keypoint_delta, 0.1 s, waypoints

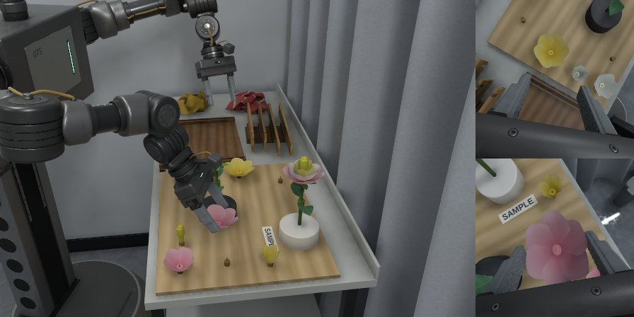R -50 627 808, 50 86 -9, -19 0 -98, 77. L -51 529 1239, 19 89 -41, -90 0 -43, 62. Camera 766, 0 51 86, 100 1 0

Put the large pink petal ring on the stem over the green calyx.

R478433535497502494499501503 L499500500503501499503499499
